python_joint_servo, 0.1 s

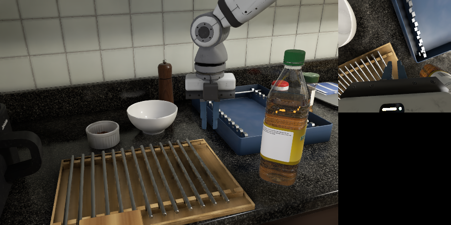R joints -45 42 85 -2 53 67, 497 431 995, 2 -2 -100, -35 -93 2, 14. Torso joints 569. Base. Camera -90 693 1294, 89 -24 -39, -28 -96 -3
arm.servo_j([-0.789, 0.736, 1.480, -0.035, 0.931, 1.172])
arm.gripper.move(0.014)
torso.move(0.569)
base.move(0.000, 0.000, 0.000)

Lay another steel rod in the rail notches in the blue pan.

arm.servo_j([-0.887, 0.706, 1.542, -0.011, 0.895, 1.038])
